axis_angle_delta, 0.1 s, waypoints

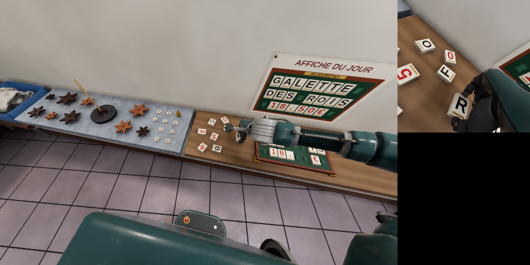R 497 -109 935, 0 0 -100, 100 10 0, 22, tips 15 21 124, 16 73 125, 7 44 67, -9 40 59, -21 40 54. Base. Camera 124 12 1465, 55 12 -82, 21 -98 0

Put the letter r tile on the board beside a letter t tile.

position: 0.7 -8.6 0.6; rotation: -0.17 0.17 0.97 0.7; gripper: 0.8; thumb: 0.0 0.6 -0.1; index: 0.0 -0.7 -0.1; middle: 0.0 0.0 -0.2; ring: -0.1 0.1 -0.2; little: 0.0 0.1 -0.2
base: 0.0 0.0 0.0
